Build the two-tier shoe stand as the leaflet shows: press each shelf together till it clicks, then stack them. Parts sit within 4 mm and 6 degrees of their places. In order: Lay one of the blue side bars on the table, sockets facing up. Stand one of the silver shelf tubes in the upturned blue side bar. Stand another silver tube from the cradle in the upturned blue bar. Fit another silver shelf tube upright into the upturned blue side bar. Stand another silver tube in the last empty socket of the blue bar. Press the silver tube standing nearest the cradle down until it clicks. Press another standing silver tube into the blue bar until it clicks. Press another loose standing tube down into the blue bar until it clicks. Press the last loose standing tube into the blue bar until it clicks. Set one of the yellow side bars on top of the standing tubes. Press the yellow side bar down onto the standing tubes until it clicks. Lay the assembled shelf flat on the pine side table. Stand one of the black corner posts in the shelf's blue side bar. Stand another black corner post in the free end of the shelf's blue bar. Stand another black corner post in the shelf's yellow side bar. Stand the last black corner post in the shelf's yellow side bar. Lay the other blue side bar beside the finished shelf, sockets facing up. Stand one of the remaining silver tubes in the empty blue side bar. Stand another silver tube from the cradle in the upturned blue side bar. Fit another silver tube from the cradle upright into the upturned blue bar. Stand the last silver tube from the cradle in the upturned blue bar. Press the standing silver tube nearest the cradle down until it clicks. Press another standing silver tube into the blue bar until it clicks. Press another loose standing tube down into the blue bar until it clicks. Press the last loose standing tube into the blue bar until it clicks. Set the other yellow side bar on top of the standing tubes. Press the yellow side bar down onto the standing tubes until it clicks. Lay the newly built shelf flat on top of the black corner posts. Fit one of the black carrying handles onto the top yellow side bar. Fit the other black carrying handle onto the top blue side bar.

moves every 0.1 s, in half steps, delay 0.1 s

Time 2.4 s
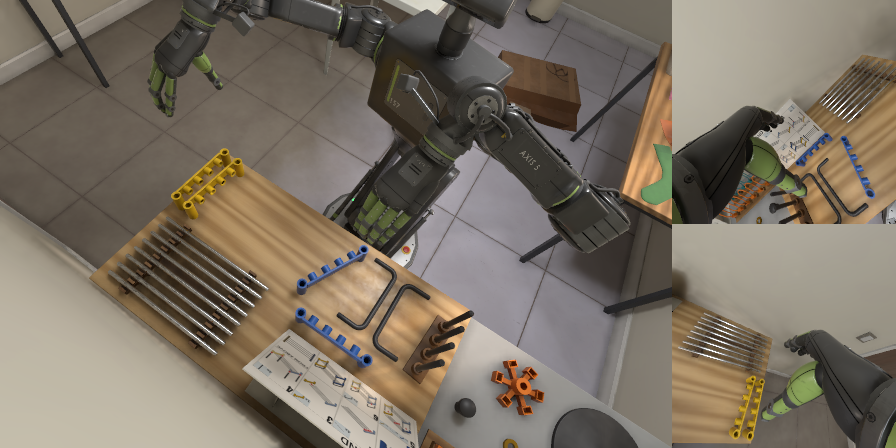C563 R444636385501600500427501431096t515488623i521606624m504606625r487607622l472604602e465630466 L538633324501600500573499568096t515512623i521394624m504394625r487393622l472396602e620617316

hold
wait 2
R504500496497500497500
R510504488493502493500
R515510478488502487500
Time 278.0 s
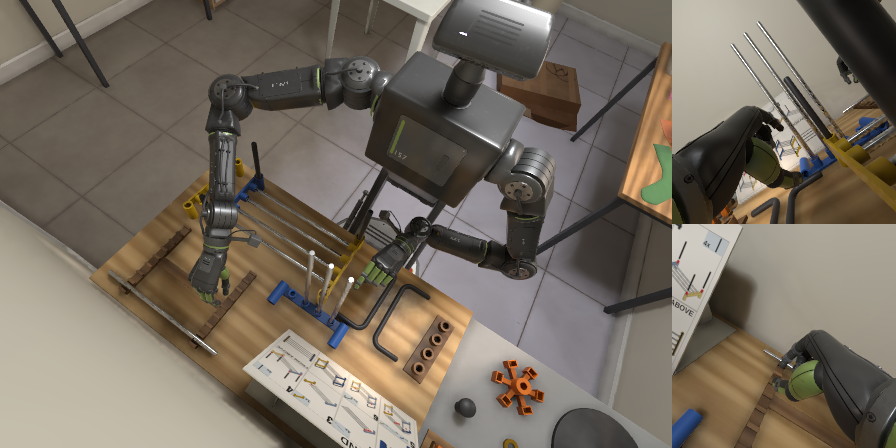C563 R451730308510596472455479413008t515531625i516563625m507543574r490540566l478539559e455664416 L546730322448565444545576547050t515497624i515409625m507456574r490459566l479461559e656717337

R446530495500518535500
R446530493502516534500
R445530494502516534500
R446530495500516535500
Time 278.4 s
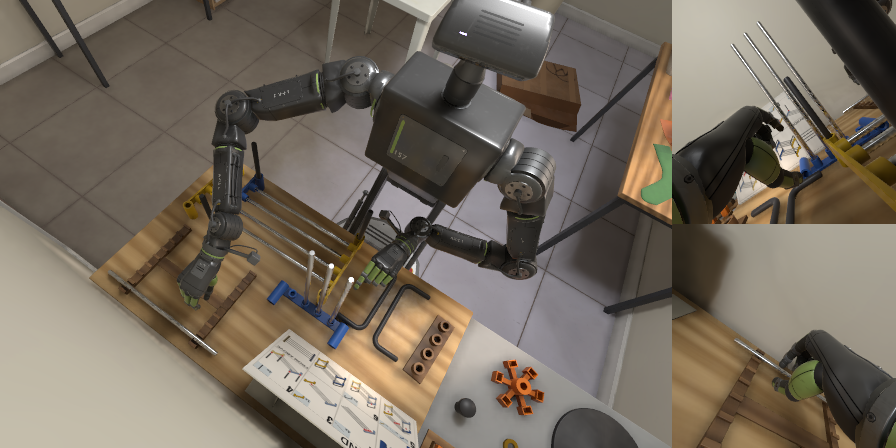C563 R438737307483595474451469419008t515531625i516563625m507543574r490540566l478539559e458673413 L546730322448565444545576547050t515497624i515409625m507456574r490459566l479461559e656717337

R448530494500516535500
R446530493500518533500
R446532493500518533500e525536460
R448532494502516534500
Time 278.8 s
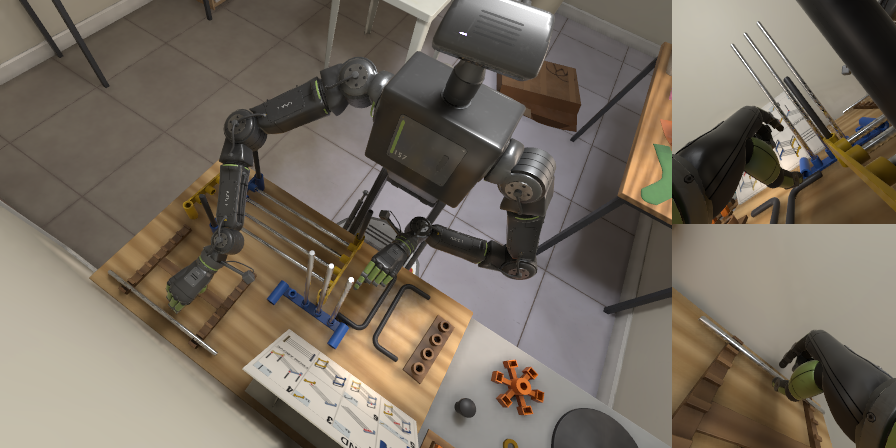C563 R425745306457588478450457425008t515531625i516563625m507543574r490540566l478539559e462682407 L546730322448565444545576547050t515497624i515409625m507456574r490459566l479461559e656717337

R456524494500512530500
R469518496501510521500
R482510498500506514500
hold
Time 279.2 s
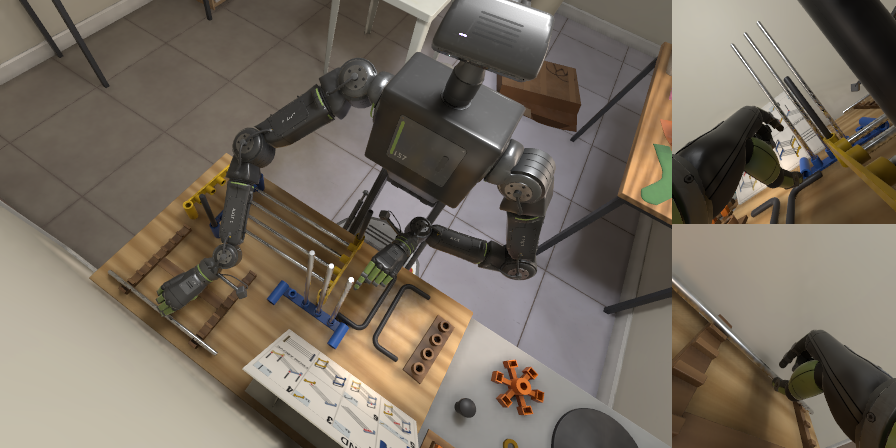C563 R415750304440578483453448429008t515531625i516563625m507543574r490540566l478539559e468689398 L546730321448565444545576547050t515497624i515409625m507456574r490459566l479461559e656717337

R499496501500502503500
hold
R503498500
R499504499
